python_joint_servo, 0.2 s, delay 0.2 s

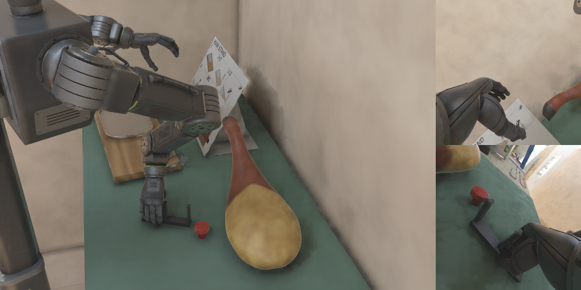R joints 63 -2 -130 78 91 -78 -144, 273 -48 13, 0 0 -100, -63 -78 0, 18, tips 15 25 103, 16 56 105, 3 55 104, -11 56 102, -23 53 92. L joints 16 80 -35 132 25 -16 48, 466 202 350, 46 -34 -82, -67 48 -57, 66, tips 13 0 105, 18 -78 105, 3 -78 105, -10 -79 102, -24 -80 90. Torso joints 886. Base. Camera -203 -1006 909, 49 69 -53, 81 -58 -1
right.servo_j([1.092, -0.030, -2.278, 1.360, 1.597, -1.357, -2.517])
right.gripper.move(0.018)
right.move_thumb(0.015, 0.025, 0.103)
right.move_index(0.016, 0.056, 0.105)
right.move_middle(0.003, 0.055, 0.104)
right.move_ring(-0.011, 0.056, 0.102)
right.move_little(-0.023, 0.053, 0.092)
left.servo_j([0.275, 1.404, -0.609, 2.303, 0.438, -0.271, 0.843])
left.gripper.move(0.066)
left.move_thumb(0.013, 0.000, 0.105)
left.move_index(0.018, -0.078, 0.105)
left.move_middle(0.003, -0.078, 0.105)
left.move_ring(-0.010, -0.079, 0.102)
left.move_little(-0.024, -0.080, 0.090)
torso.move(0.886)
base.move(0.000, 0.000, 0.000)

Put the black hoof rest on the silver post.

right.servo_j([1.109, -0.022, -2.270, 1.391, 1.601, -1.364, -2.503])
right.gripper.move(0.003)
right.move_thumb(0.014, 0.052, 0.091)
right.move_index(0.017, 0.038, 0.098)
right.move_middle(0.004, 0.047, 0.101)
right.move_ring(-0.010, 0.051, 0.101)
left.move_middle(0.003, -0.079, 0.105)
left.move_little(-0.024, -0.080, 0.089)
